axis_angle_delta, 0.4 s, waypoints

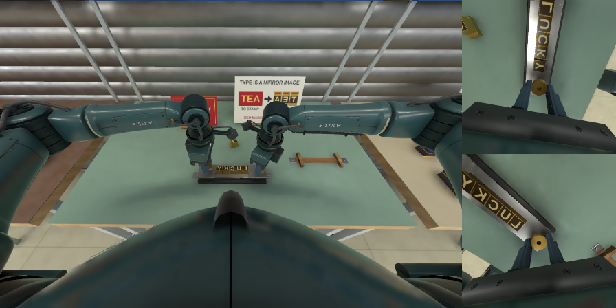R 402 -103 51, 0 1 -100, 82 -57 -1, 29. L 400 79 68, -1 -1 -100, -99 12 1, 29. Base. Head 0 51. Camera 106 0 486, 63 0 -77, 0 -100 0

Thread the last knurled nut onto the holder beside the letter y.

right position: 0.0 0.0 -0.2; rotation: 0.18 -0.92 0.35 0.1; gripper: 0.0
left position: 0.2 0.0 -0.2; rotation: -0.03 -0.11 0.99 1.0; gripper: 0.0
base: 0.0 0.0 0.0
